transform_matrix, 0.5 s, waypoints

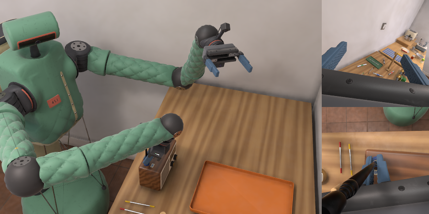R 696 -134 142, -41 -18 -90, -40 92 0, 8. L 937 31 536, 72 -69 -7, -68 -73 7, 110. Base. Camera 1190 -929 1171, -37 68 -63, 88 47 0
right matrix: -0.820 -0.402 -0.407 0.696 -0.360 0.916 -0.178 -0.134 0.444 0.000 -0.896 0.142; gripper: 0.008
left matrix: 0.102 -0.682 0.724 0.937 0.002 -0.727 -0.686 0.031 0.995 0.071 -0.073 0.536; gripper: 0.110
base: 0.000 0.000 0.000

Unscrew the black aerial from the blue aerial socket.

right matrix: -0.820 -0.402 -0.408 0.697 -0.361 0.916 -0.177 -0.131 0.445 0.002 -0.896 0.141; gripper: 0.022
left matrix: 0.103 -0.682 0.724 0.937 0.003 -0.727 -0.686 0.032 0.995 0.073 -0.073 0.535
